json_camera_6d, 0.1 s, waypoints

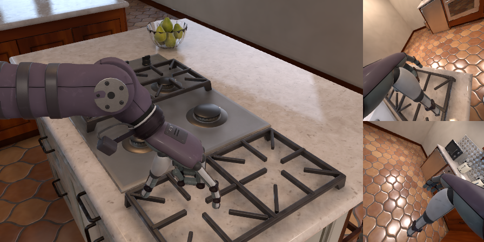R 168 331 229, 2 83 55, 98 10 -19, 114, tips 15 -24 137, 21 109 141, 4 109 141, -13 110 136, -28 111 118. L -3 142 637, 2 83 55, -98 -10 18, 82, tips 15 25 137, 15 -109 141, 7 -35 80, -9 -33 71, -22 -31 66. Camera 635, -2 -83 -55
{"right": {"position": [0.168, 0.331, 0.229], "rotation": [0.207, -0.543, 0.814, 0.978, 0.096, -0.186], "gripper": 0.114, "thumb": [0.015, -0.024, 0.137], "index": [0.021, 0.109, 0.141], "middle": [0.004, 0.109, 0.141], "ring": [-0.013, 0.110, 0.136], "little": [-0.028, 0.111, 0.118]}, "left": {"position": [-0.003, 0.142, 0.637], "rotation": [-0.207, 0.543, -0.814, -0.978, -0.095, 0.185], "gripper": 0.082, "thumb": [0.015, 0.025, 0.137], "index": [0.015, -0.109, 0.141], "middle": [0.007, -0.035, 0.080], "ring": [-0.009, -0.033, 0.071], "little": [-0.022, -0.031, 0.066]}}

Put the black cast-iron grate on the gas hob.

{"right": {"position": [0.168, 0.331, 0.229], "rotation": [0.208, -0.543, 0.813, 0.978, 0.095, -0.186], "gripper": 0.114, "thumb": [0.015, -0.024, 0.137], "index": [0.021, 0.109, 0.141], "middle": [0.004, 0.109, 0.141], "ring": [-0.013, 0.110, 0.136], "little": [-0.028, 0.111, 0.118]}, "left": {"position": [-0.001, 0.142, 0.642], "rotation": [-0.172, 0.546, -0.820, -0.985, -0.077, 0.156], "gripper": 0.072, "thumb": [0.015, 0.014, 0.139], "index": [0.015, -0.097, 0.141], "middle": [0.007, -0.035, 0.080], "ring": [-0.009, -0.033, 0.070], "little": [-0.022, -0.031, 0.062]}}
